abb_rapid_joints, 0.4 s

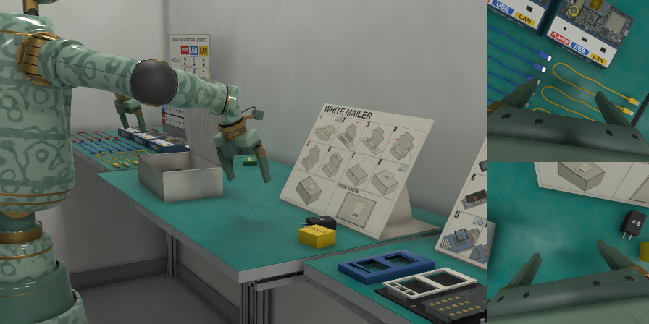R joints 83 65 -90 106 88 -73 41, 520 -337 107, 34 5 -94, 40 -91 10, 107. L joints 65 69 -60 59 100 -78 26, 524 635 106, 29 11 -95, 28 -96 -2, 110. Torso joints 322. Base. Camera -182 -1698 450, 44 88 -20, 89 -45 0
T_ROB_R: MoveAbsJ [82.8,65.5,-89.8,106.2,88.3,-73.3,41.4], vmax, fine, tool0;
T_ROB_R: g_MoveTo 106.8;
T_ROB_L: MoveAbsJ [65.1,68.7,-59.8,58.8,100.0,-78.1,26.2], vmax, fine, tool0;
T_ROB_L: g_MoveTo 110.0;
Set_torso [322.1];
Set_base [0.0,0.0,0.0];

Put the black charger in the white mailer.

T_ROB_R: MoveAbsJ [78.6,63.9,-86.8,87.5,85.4,-62.2,39.8], vmax, fine, tool0;
Set_base [0.0,-0.1,0.0];
